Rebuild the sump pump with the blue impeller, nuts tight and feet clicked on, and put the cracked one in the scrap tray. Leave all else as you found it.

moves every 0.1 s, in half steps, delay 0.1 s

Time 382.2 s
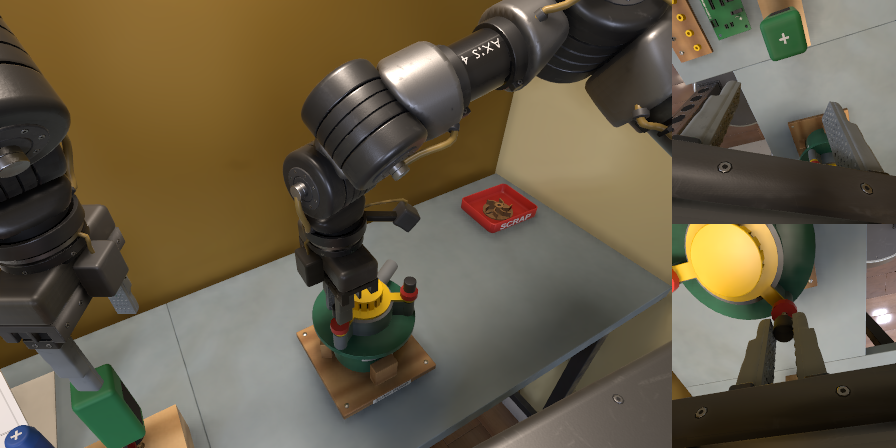C540 R496614338500600500547500412017e555528355 L441587310500600500503500600074e422516250

R502504501
R502508501
R500510500
R500510500
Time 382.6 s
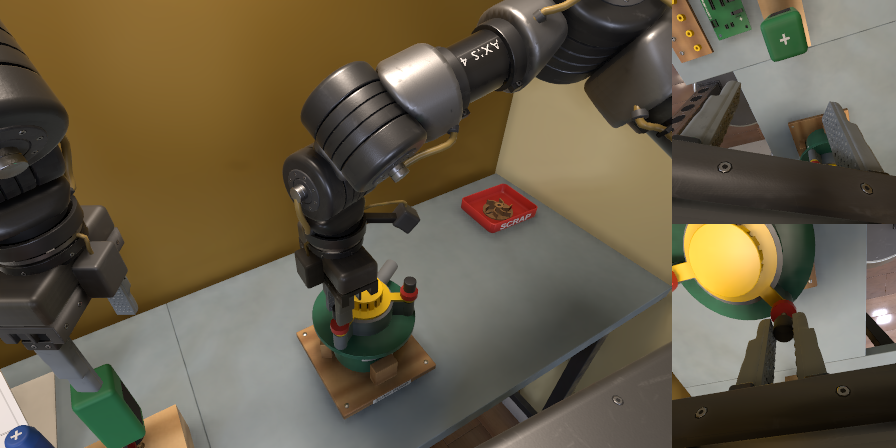C540 R496614338500600500547500412017e554529355 L441588310500600500503500600074e422516250

R500510500
R500508500
R500506500
hold
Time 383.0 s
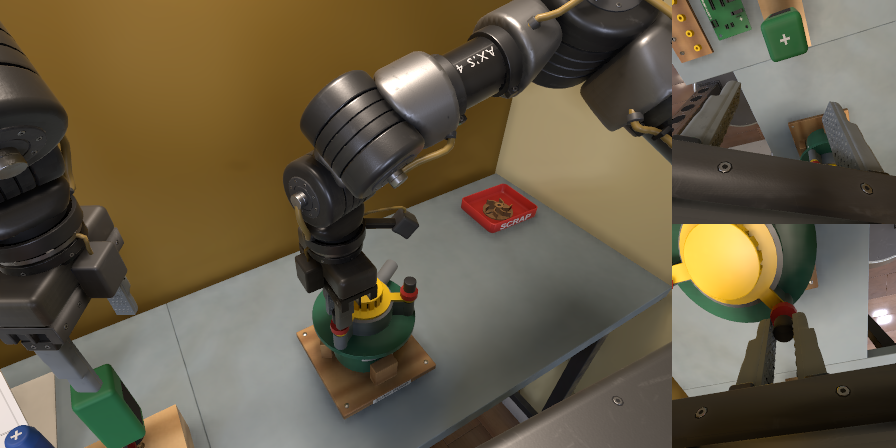C540 R496616338500600500547500412017e554530356 L441588310500600500503500600074e422516250

hold
hold
R500508500
R500516500
R500520500
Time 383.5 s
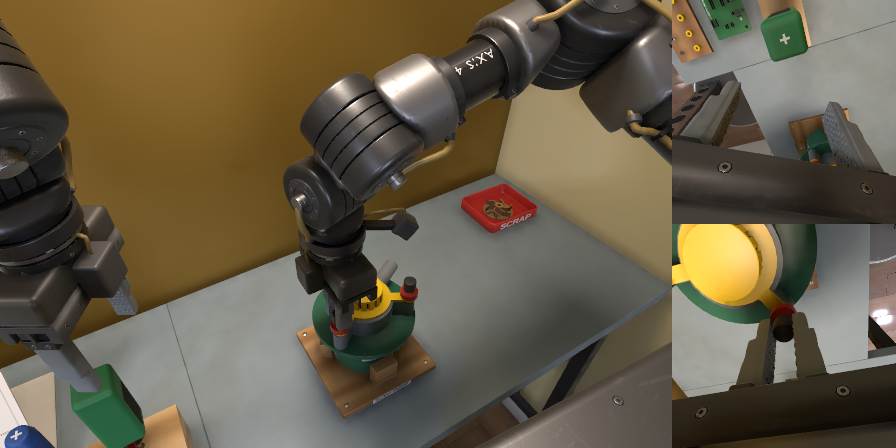C540 R496617338500600500547500412017e554530356 L441588310500600500503500600074e422516250

R500524500
R500526500
hold
hold
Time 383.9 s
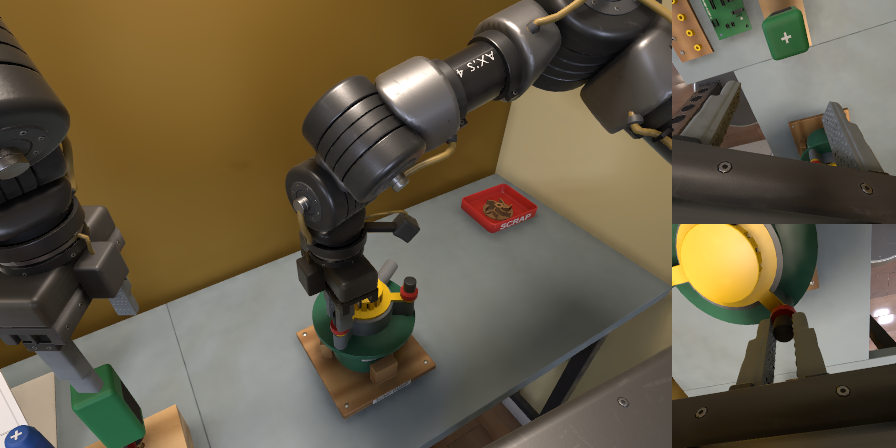C540 R496617338499600501547501412017e554531356 L441587309500600500503500600074e422516250

R500510500
R500500500
R500496500
hold
hold
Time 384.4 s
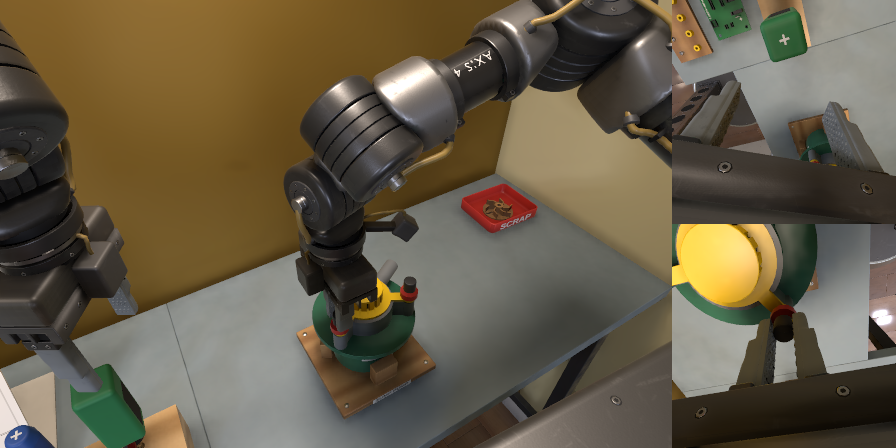C540 R496617338500600500547500412017e554531356 L441588310500600500503500600074e422517250

hold
hold
R500500500
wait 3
R500500500500500500519
hold
hold
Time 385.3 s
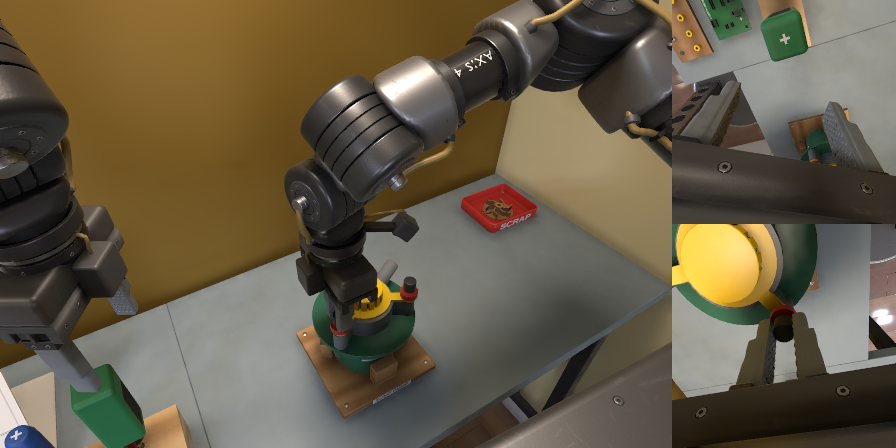C540 R496617338500600500547500412017e554531356 L441587310500600500503500600074e422516250

hold
R502486501
R503450502
R516428516
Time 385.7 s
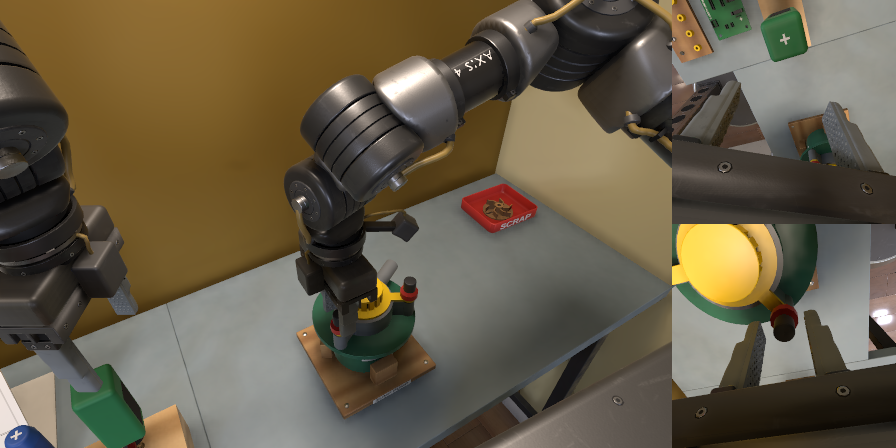C540 R496617338500600500547500412036e554530356 L441588310500600500503500600074e422516250

R544442543
R570472572
R583492588498500499500e586490555
R583498593e588492552
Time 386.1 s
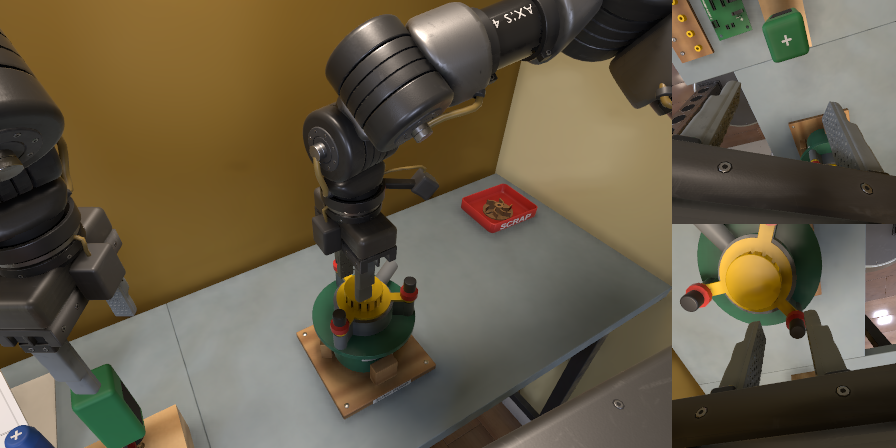C540 R503606346500600501547501412036e564524359 L441588309500600500503500600074e422517250

R584500591
R583500586
R585502589e586488526
R584500591e583482515
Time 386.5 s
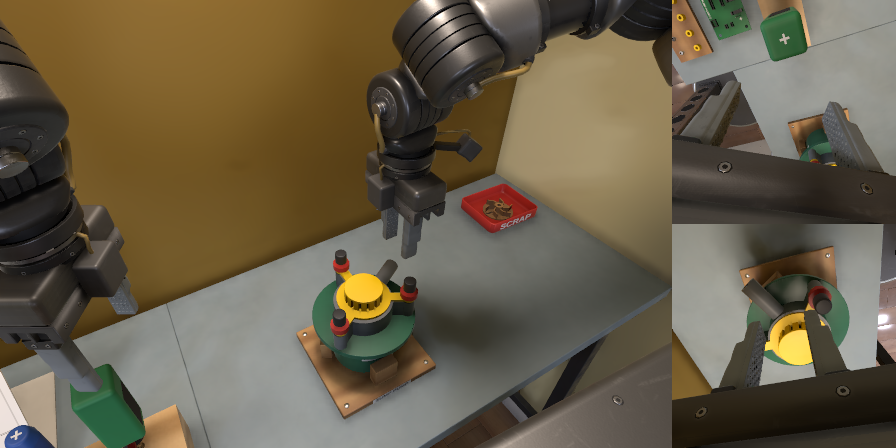C540 R520606363500600500547500412036e581524369 L441587310500600500503500600074e422517250

R585498589e582488514
R583498588e576500520
R583500588e571504517
R582500590
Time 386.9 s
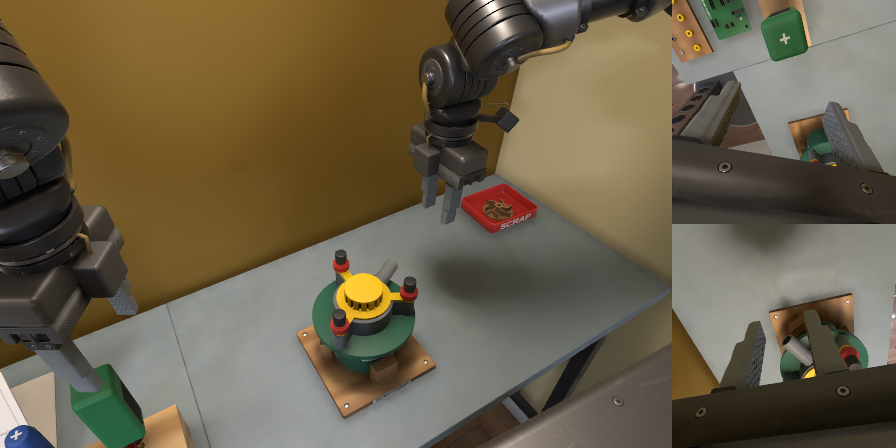C540 R536606381500600500547500412036e598522373 L441587310500600500503500600074e422517250

R583500588
R579498584
R566500570
R547500552
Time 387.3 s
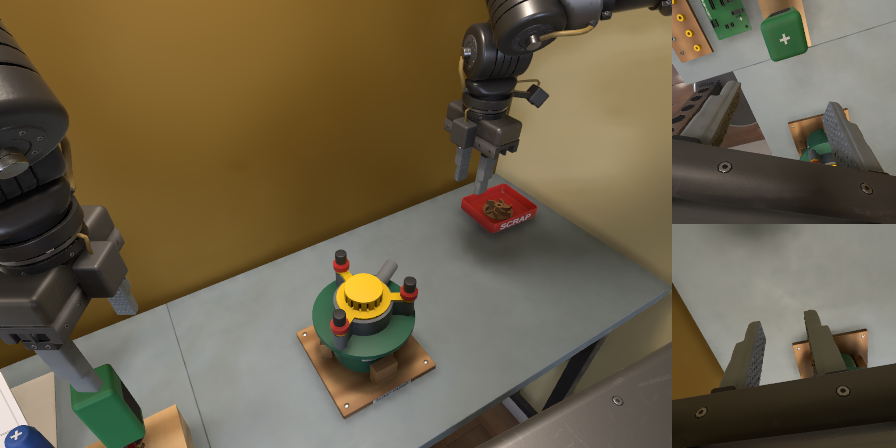C540 R553606398500600499547500412036e610523375 L441588310500600500503500600074e422517250

R524500527
hold
hold
hold
